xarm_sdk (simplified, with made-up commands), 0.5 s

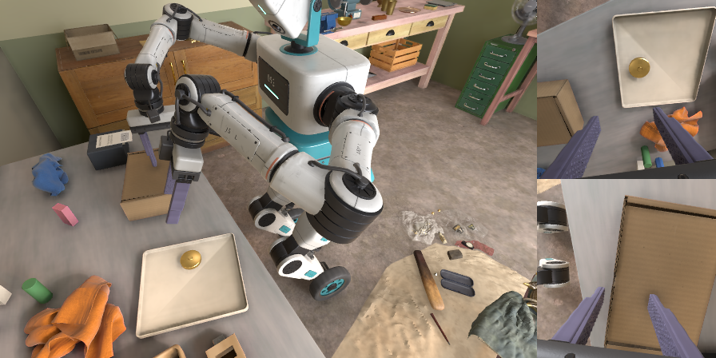R 472 -63 840, 1 -1 -100, 99 -12 1, 66. L 481 217 923, 39 -3 -92, 9 100 0, 80. Base. Camera 444 688 1374, -28 -68 -67, -92 39 -1
right.set_servo_cartesian([472.1, -62.9, 840.0, 179.5, 0.3, 83.1])
right.set_gripper_position(437)
left.set_servo_cartesian([480.6, 217.3, 923.3, 179.9, 22.9, 175.0])
left.set_gripper_position(532)
base.move(0.0, 0.0, 0.0)

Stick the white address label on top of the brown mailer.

right.set_servo_cartesian([498.7, -141.1, 875.1, 164.6, -0.4, 85.1])
right.set_gripper_position(338)
left.set_servo_cartesian([480.3, 216.9, 924.1, 179.8, 23.0, 174.9])
base.move(0.0, -0.1, 0.0)
